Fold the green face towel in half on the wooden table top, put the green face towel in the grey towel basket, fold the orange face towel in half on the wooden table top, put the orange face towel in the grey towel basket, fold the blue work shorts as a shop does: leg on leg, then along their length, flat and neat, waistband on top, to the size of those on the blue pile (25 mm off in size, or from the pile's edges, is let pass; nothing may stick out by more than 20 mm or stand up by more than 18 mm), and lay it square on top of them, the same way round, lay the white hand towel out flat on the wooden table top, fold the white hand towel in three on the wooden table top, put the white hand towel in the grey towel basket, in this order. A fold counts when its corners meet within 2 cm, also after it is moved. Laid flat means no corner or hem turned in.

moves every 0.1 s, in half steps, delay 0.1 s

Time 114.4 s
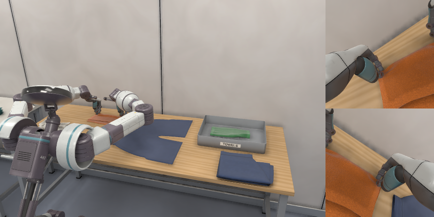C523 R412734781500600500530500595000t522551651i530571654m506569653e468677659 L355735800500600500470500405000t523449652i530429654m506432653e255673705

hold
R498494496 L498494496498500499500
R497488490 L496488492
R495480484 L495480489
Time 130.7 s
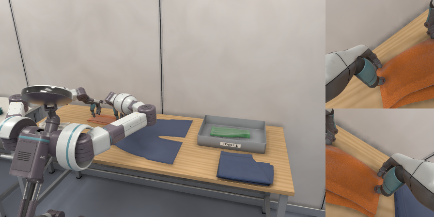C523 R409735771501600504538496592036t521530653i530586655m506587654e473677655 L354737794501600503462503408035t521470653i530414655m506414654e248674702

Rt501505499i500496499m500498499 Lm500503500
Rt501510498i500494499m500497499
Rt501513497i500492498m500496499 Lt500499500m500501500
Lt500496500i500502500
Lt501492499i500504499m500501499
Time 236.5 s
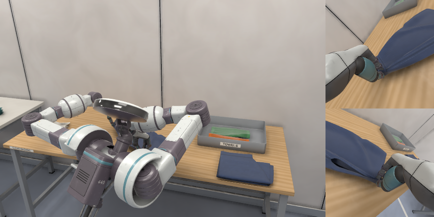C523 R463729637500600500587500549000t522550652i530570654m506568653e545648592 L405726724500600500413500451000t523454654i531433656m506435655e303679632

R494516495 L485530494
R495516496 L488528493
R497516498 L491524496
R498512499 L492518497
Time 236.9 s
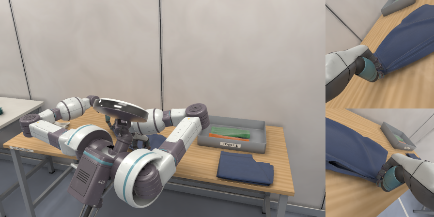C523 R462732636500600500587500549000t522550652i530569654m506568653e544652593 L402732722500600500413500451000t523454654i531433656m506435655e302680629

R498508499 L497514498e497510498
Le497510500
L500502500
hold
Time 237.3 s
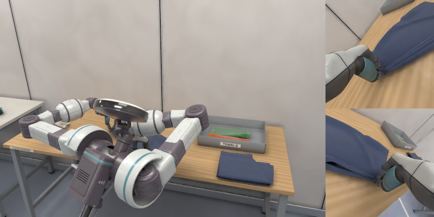C523 R461735636500600500587500549000t522550652i530569654m506568653e544654594 L401735722500600500413500451000t523454654i531433656m506435655e301681628

hold
hold
R497500500 L498500499
R494500498t501508497i499492497m500499500 L495500496t500483494i499513495m500505497
R494500495t501500500i500499499m500503501 L492500497t499492497i499504497m500499498
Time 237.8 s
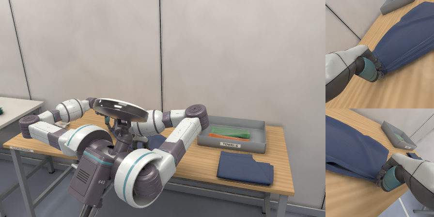C523 R461734636500600500587500549000t522550652i530569654m506568653e544653594 L401735722500600500413500451000t523454654i531433656m506435655e301681628

R495500496t500495501i500502500m500504502 L494500498t499496499i499501499m500499500
R495500496t500490501i500506500m500508501 L494500498t499500499i499497499m500495500
R494500498t499493501i500503500m500504501 L495500496t499499499i499500499m500498500
R494500498t500493501i500505500m500505500 L492500497t499502498i500497498m500495499
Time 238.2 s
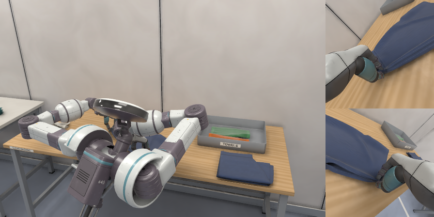C523 R460734635500600500587500549010t522543653i530573654m506573654e543654595 L399735721500600500413500451004t522455654i530430655m506431655e300681627

R494498498t500498500i500502500m500502500 L494500498t499500499i500500499m500498500
R495500496t500496500i500505500m500505500 L494500498t499503499i500496499m500494500
R495500496t500499500i500501500m500501500 L495498496t499504500i500496500m500497500
R495500496t500496500i500504500m500504500 L495498496t500507500i500492499m500495500
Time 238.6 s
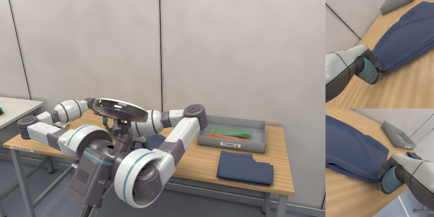C523 R459734635500600500587500549017t521539653i530576654m506577654e542654595 L398735721500600500413500451007t521456653i530428654m506428655e300682626

R495500496t500498500i500502500m500502500 L495500496t500503500i500497500m500498500
R495500496t500495500i500505500m500505500 L495500496t501505501i500496501m500496500
R492500497t500498500i500502500m500501500 L494500498m500497500
R492500497t500496500i500504500m500504500 L494500498t500506501i500495501m500494500
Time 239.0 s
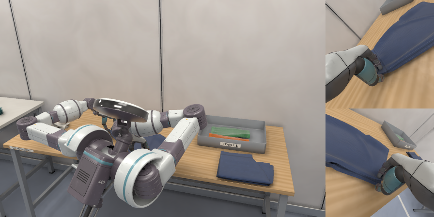C523 R458734634500600500587500549026t521535653i530581654m506581654e542654596 L397735720500600500413500451020t521462653i530421654m506422654e299682625

R495500496t500498500i500501500m500501500 L494500498t500501500i500499500m500498500
R497500498t500495500i500505500m500505500 L495500496t500503500i500497500m500496500
R495500496t500498500i500502500m500501500 L495500496t500500499i500500499m500499500
R495500496t500495500i500505500m500504500 L495500496t500504500i500496500m500496500
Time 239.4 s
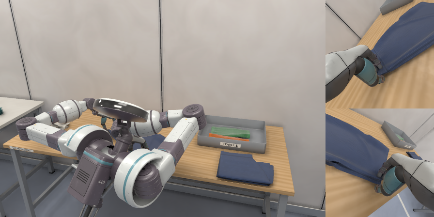C523 R457734633500600500587500549033t521531653i530585654m506585654e541654596 L396735719500600500413500451027t521466654i530418655m506418654e298682624

R494500498t500493500i500506500m500506500 L494500498t500507500i500494500m500494500
Rt500491500i500508500m500509500 Lt500510500i500490500m500491500
Ri500506500 L498500499t500510500i500490500m500491500
hold
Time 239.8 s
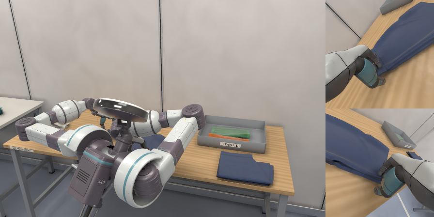C523 R455734633500600500587500549045t521525653i530591654m506590654e540654597 L395735719500600500413500451039t521472653i530413654m506412654e298682623

hold
hold
Lm500499500
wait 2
R494500495 L492498497
R487502491 L488496493
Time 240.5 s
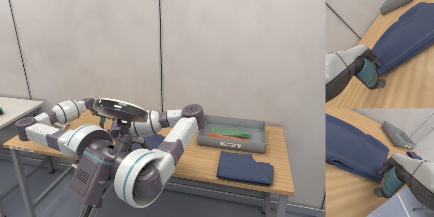C523 R456734633500600500587500549052t521522653i530594654m506594654e540654597 L395735719500600500413500451052t521478653i530406654m506406654e298682623

R478504486 L478496489
R471504486 L475496487
R469502485e472498514 L473496486
R471500486 L476494485
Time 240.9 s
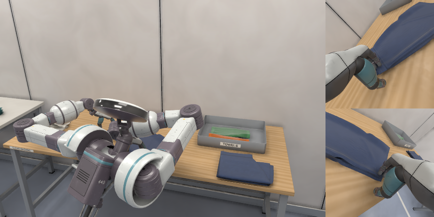C523 R452735631500600500587500549052t521522653i530594654m506594654e536655599 L391734717500600500413500451052t521478653i530406654m506405654e296683620

R472492484 L475490484
R476484485 L473484486
R483476490 L478476489
R489472495 L488472493
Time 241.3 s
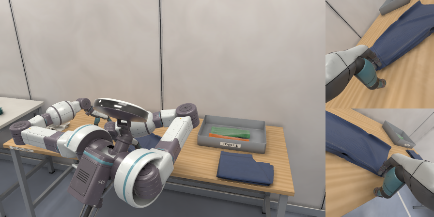C523 R446733627500600500587500549052t521522653i530594654m506594654e531654601 L386732714500600500413500451052t521478653i530406654m506405654e293684615

R494470498e494470495 L492472497e498502499
R498470499e494454491 L498472499e503494500
R500470500e492442487 L500472500
R502468501e497456488 L500472500
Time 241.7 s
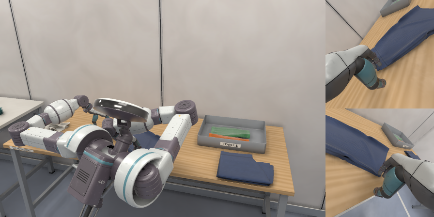C523 R444727627500600500587500549052t521522653i530594654m506594654e530649600 L384726713500600500413500451052t521478653i530406654m506405654e293684613

R503468502e501466488 L502470501
R503468502e499456484 L502472501
R505466504e494436478 L502470501
R506466502e498446479 L500470500
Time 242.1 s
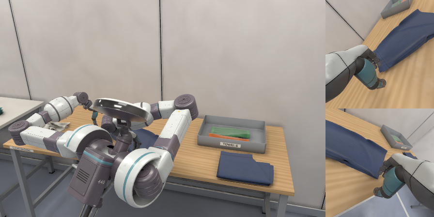C523 R445721627500600500587500549052t521522653i530594654m506594654e529639597 L385720713500600500413500451052t521478653i530406654m506405654e293684614

R508464503 L502468501
R509464504 L504470501
R511466505 L504472501
R510470507 L503474502
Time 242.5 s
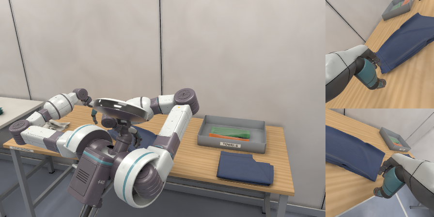C523 R446713627500600500587500549052t521522653i530594654m506594654e530631594 L385713713500600500413500451052t521478653i530406654m506405654e294683616

R508478506e505478486 L502480501
R505484504e499470484 L502486501
Re497478490
R502496501 L500498500
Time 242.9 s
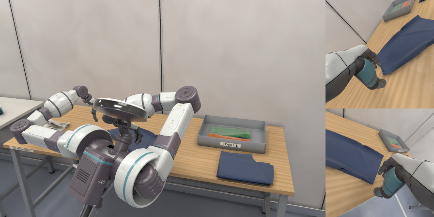C523 R448708629500600500587500549052t521522653i530594654m506594654e531627591 L385709713500600500413500451052t521478653i530406654m506405654e295683617

R502500501
hold
hold
hold
